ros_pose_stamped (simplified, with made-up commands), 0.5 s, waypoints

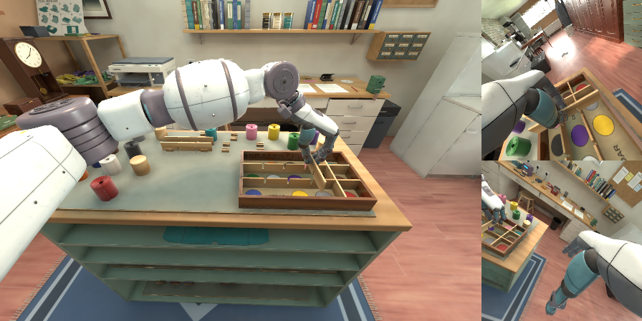R 511 -557 336, 0 0 -100, 100 0 0, 119, tips 21 -14 152, 30 130 154, 6 130 155. L 704 -181 108, -1 -7 -100, -8 99 -7, 1, tips 21 -46 153, 30 -66 154, 6 -67 154. Base. Head 4 38. Camera 262 5 430, 79 6 -61, 7 -100 0
right_pose: {position: {x: 0.5114, y: -0.5573, z: 0.3357}, orientation: {x: 0.707, y: 0.707, z: 0.000, w: 0.000}}
right_gripper: {position: 0.1190}
right_thumb: {thumb_x: 0.0213, thumb_y: -0.0136, thumb_z: 0.1519}
right_index: {index_x: 0.0299, index_y: 0.1296, index_z: 0.1536}
right_middle: {middle_x: 0.0058, middle_y: 0.1303, middle_z: 0.1545}
left_pose: {position: {x: 0.7043, y: -0.1812, z: 0.1082}, orientation: {x: 0.038, y: -0.999, z: 0.036, w: 0.008}}
left_gripper: {position: 0.0007}
left_thumb: {thumb_x: 0.0213, thumb_y: -0.0456, thumb_z: 0.1532}
left_index: {index_x: 0.0296, index_y: -0.0664, index_z: 0.1542}
left_middle: {middle_x: 0.0055, middle_y: -0.0671, middle_z: 0.1537}
base: {forward: 0.0000, left: 0.0000, turn_left: 0.000}
head: {pan: 0.070, tilt: 0.657}

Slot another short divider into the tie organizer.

right_pose: {position: {x: 0.5113, y: -0.5567, z: 0.3360}, orientation: {x: 0.707, y: 0.707, z: 0.000, w: 0.000}}
right_thumb: {thumb_x: 0.0213, thumb_y: -0.0135, thumb_z: 0.1519}
right_index: {index_x: 0.0300, index_y: 0.1295, index_z: 0.1536}
left_pose: {position: {x: 0.7018, y: -0.1833, z: 0.1032}, orientation: {x: 0.028, y: -0.999, z: 0.036, w: 0.013}}
left_gripper: {position: 0.0000}
left_thumb: {thumb_x: 0.0219, thumb_y: -0.0549, thumb_z: 0.1506}
left_index: {index_x: 0.0299, index_y: -0.0599, index_z: 0.1514}
left_middle: {middle_x: 0.0059, middle_y: -0.0644, middle_z: 0.1527}
base: {forward: 0.0000, left: 0.0001, turn_left: 0.000}
head: {pan: 0.067, tilt: 0.657}
